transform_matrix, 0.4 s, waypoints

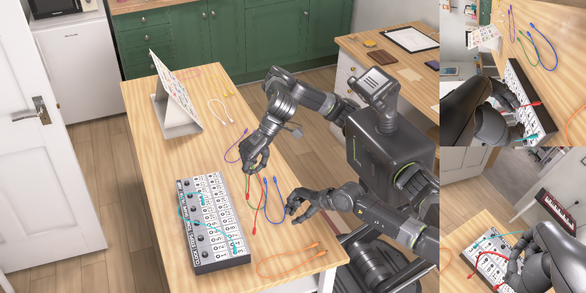R 541 39 331, 0 0 -100, 98 18 0, 0, tips 18 40 107, 19 51 108, 7 45 63, -11 43 56, -22 42 51. L 452 128 190, 64 -7 -77, 11 99 0, 25, tips 15 -27 125, 24 -66 126, 6 -67 125, -10 -40 66, -21 -39 60. Base. Camera 887 928 1213, -20 -75 -63, -95 31 -6
right matrix: -0.181 0.984 -0.002 0.541 0.984 0.181 0.002 0.039 0.002 -0.002 -1.000 0.331; gripper: 0.000; thumb: 0.018 0.040 0.107; index: 0.019 0.051 0.108; middle: 0.007 0.045 0.063; ring: -0.011 0.043 0.056; little: -0.022 0.042 0.051
left matrix: -0.761 0.108 0.640 0.452 0.081 0.994 -0.071 0.128 -0.644 -0.002 -0.765 0.190; gripper: 0.025; thumb: 0.015 -0.027 0.125; index: 0.024 -0.066 0.126; middle: 0.006 -0.067 0.125; ring: -0.010 -0.040 0.066; little: -0.021 -0.039 0.060
base: 0.000 0.000 0.000

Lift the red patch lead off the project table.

right matrix: -0.181 0.983 -0.002 0.541 0.983 0.181 0.002 0.038 0.002 -0.001 -1.000 0.331; thumb: 0.021 0.061 0.092; index: 0.024 0.033 0.093
left matrix: -0.761 0.099 0.641 0.452 0.075 0.995 -0.065 0.128 -0.645 -0.002 -0.764 0.191; little: -0.021 -0.039 0.059
base: 0.000 0.001 0.000
